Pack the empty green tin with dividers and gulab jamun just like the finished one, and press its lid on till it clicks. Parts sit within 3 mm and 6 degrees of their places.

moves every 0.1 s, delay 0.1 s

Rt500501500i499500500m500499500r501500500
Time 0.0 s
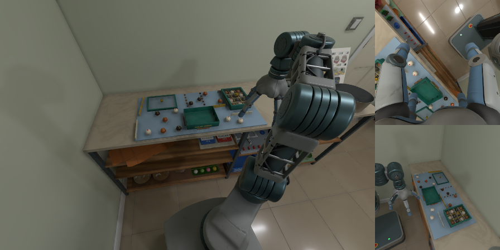C547 R579607371500600500404500472160t500407658i593500658m500593658r407500658e560550305

Rt500506500i499500499m500499499r501500499
Rt500528507i484500505m500484505r516500505
Rt500528506i484500505m500484505r516500505
Rt500529503i484500504m500484504r516500504
Rt500529500i484500503m500484503r516500503
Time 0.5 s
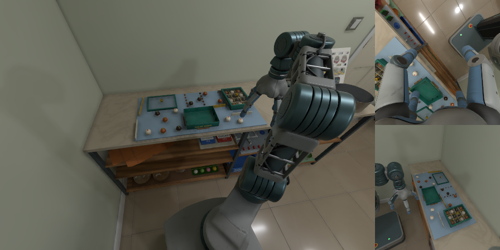C547 R579607371500600500404500472133t500430663i582500661m500582661r418500661e560550305

Rt500528497i484500502m500484502r516500502
Rt500528495i484500502m500484502r516500502
Rt500521495i484500501m500484501r516500501
Ri484500500m500484500r516500500
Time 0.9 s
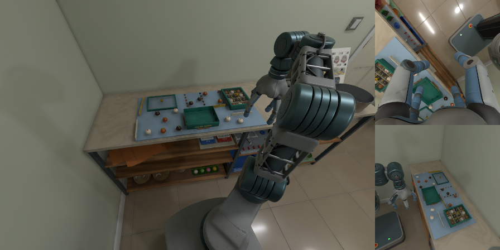C547 R579607371500600500404500472079t500466661i563500664m500563664r437500664e560550305

Ri484500499m500484499r516500499
Ri484500498m500484498r516500498
Ri484500498m500484498r516500498
Ri479500495m500479495r521500495
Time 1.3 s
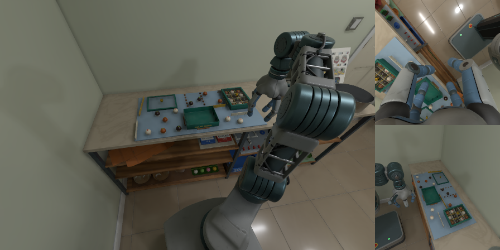C547 R579607371500600500404500472050t500478658i547500664m500547664r453500664e560550305

R500500500500508500500t500501500i482500495m500482495r518500495
R500499500500521500500e488499499
R500498500500533500500e480499499
R499497500500541500500i498500499m500498499r502500499
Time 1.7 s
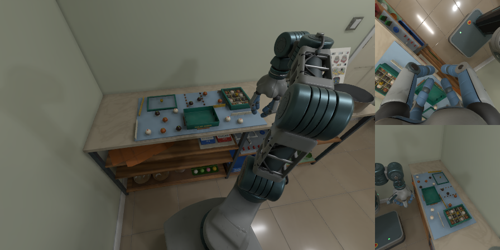C547 R579607371500600500401500486026t500479658i524500659m500524659r476500659e558550305

R500496500500541500500
R500495500500533500500
R499496500500521500500
hold
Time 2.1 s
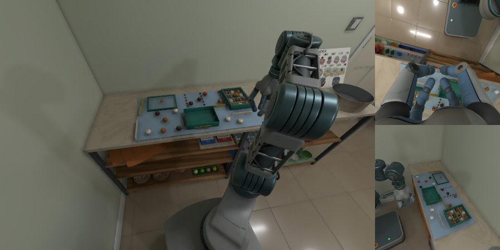C547 R579606371500600500409500541024t500479658i522500658m500522658r478500658e552550305

hold
R500499500500500500500
hold
B500500496
B501500486
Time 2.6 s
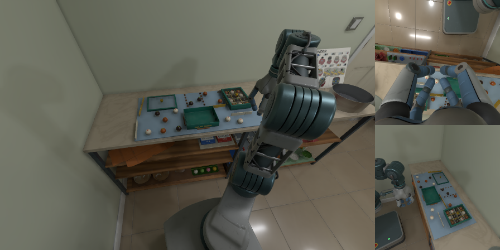C547 R579605371500600500412500548024t500479658i522500658m500522658r478500658e552550305

B502500472
R501500500 B504500458
B505500447
R501501500 B505500439
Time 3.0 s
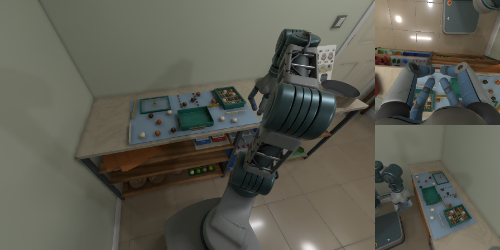C547 R579605371500600500412500548024t500479658i522500658m500522658r478500658e553550305

B505500433
B506500428
R500500500 B506500426
B506500427
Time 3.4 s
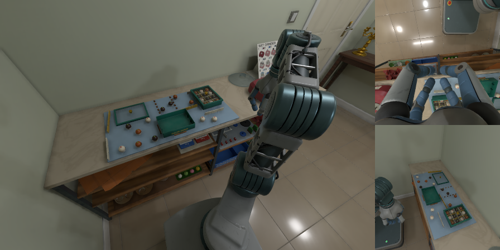C547 R579605371500600500412500548024t500479658i522500658m500522658r478500658e553550305

B506500431
B505500437
B504500446
B504500457
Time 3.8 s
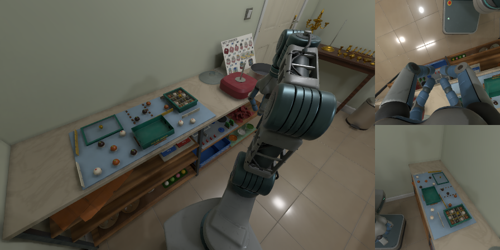C547 R579606371500600500412500548024t500479658i522500658m500522658r478500658e553550304

B503500470
B501500483
R498499500 B502500497
B510500512
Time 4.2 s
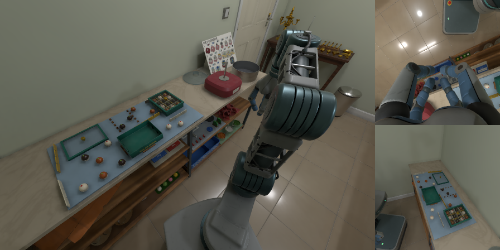C547 R579606371500600500412500548024t500479658i522500658m500522658r478500658e552550304

B523500527
B535501540
B545502551
R499499501 B553503559
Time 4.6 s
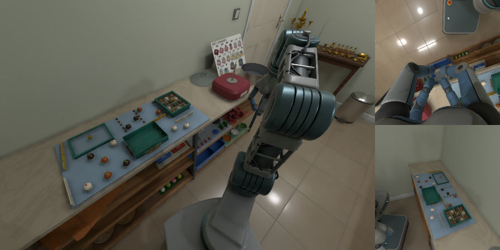C547 R578606371500600500412500548024t500479658i522500658m500522658r478500658e552550305

B559503563
R499500501 B561503565
R499500500 B559503565
B555503561
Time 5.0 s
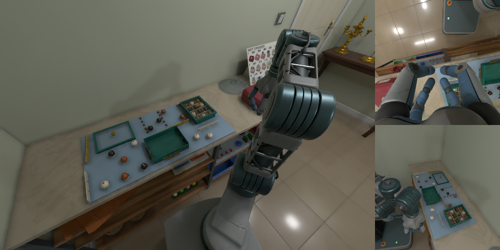C547 R578606371500600500412500548024t500479658i522500658m500522658r478500658e552550305

B548502553
B539502542
B528501530
R501499498 B515501514
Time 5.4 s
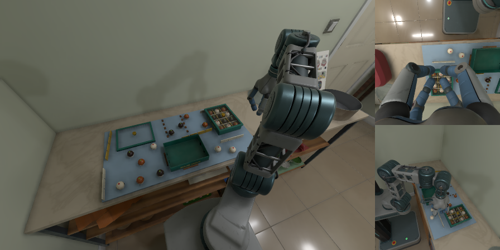C547 R578606371500600500412500548024t500479658i522500658m500522658r478500658e552550304

R502500498
hold
hold
hold
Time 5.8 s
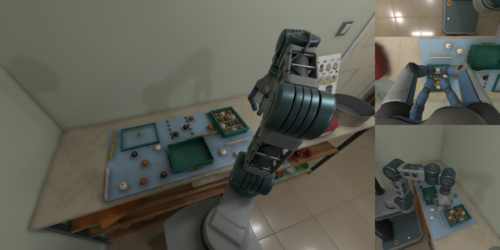C547 R579605371500600500412500548024t500479658i522500658m500522658r478500658e552550305

R500500500
hold
hold
R494505502500497500500 B500500500
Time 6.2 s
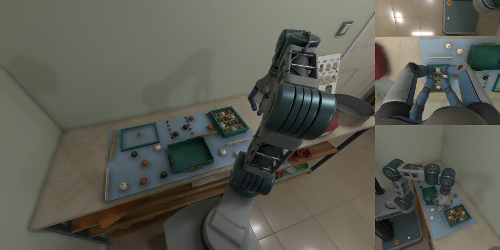C547 R579605371500600500412500548024t500479658i522500658m500522658r478500658e552550305

R487511505500493500500
R477519509500486500500
R470526512500479500500
R465532514500471500500
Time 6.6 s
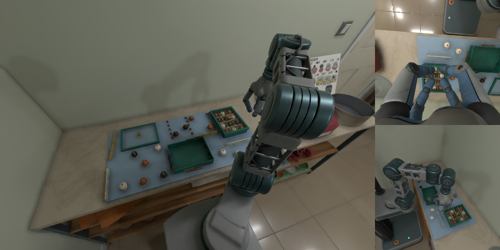C547 R575609373500600500409500541024t500479658i522500658m500522658r478500658e551550305

R462535515500466500500
R462534514500463500500
R464533513500462500500
R466533513501463500500
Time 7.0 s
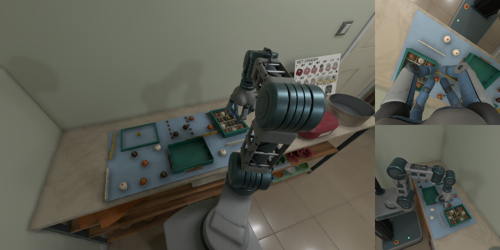C547 R557625379500600499400500491024t500479658i522500658m500522658r478500658e549550309

R467534513501463501500
R466536513500463501500
R467538513500463500500
R468540512501467500500
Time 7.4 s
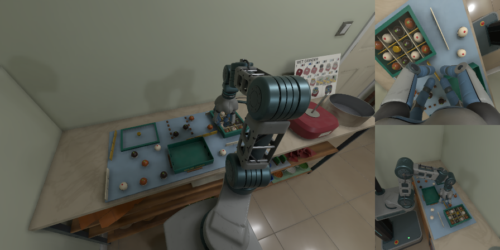C547 R545638384500600499417500445024t500479658i522500658m500522658r478500658e547551318

R472539510501472501500
R480534507501481501500
R488526505501489500500
R494517503
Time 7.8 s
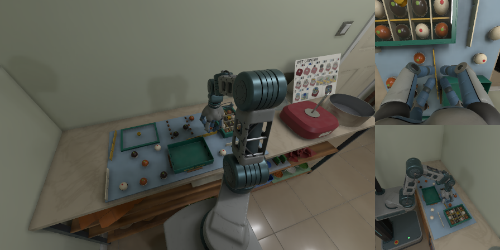C547 R531656389500600499452499412024t500479658i522500658m500522658r478500658e542554329

R498511501
R500506500
R500501500500500501500
hold
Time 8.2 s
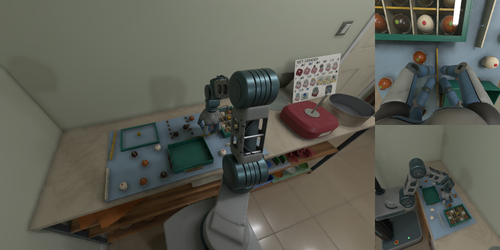C547 R530662390501600500456500410024t500479658i522500658m500522658r478500658e541555332

R501500500
Rt500502499i498500499m500498499r502500499
Rt500505498i494500497m500494497r506500497
Rt500501500i499500500m500499500r501500500
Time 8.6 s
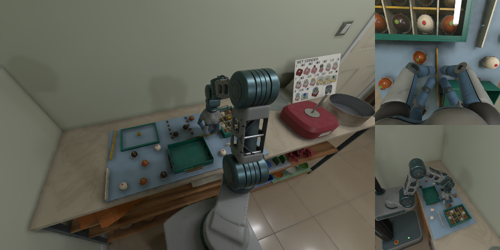C547 R530662390500600500456500410023t500479658i521500658m500521658r479500658e541555333

Rt500503499i496500498m500496498r504500498
Rt500505497i492500496m500492496r508500496
Rt500508496i488500494m500488494r512500494
hold
Ri495500498r505500498
